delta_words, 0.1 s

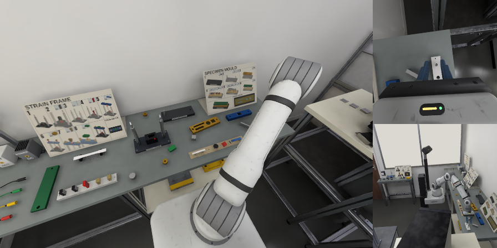R 563 634 613, 43 89 13, 30 0 -95, 28. Base. Camera 734, 0 75 67, 100 0 0

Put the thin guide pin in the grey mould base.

R down 16 near 3 B500500500
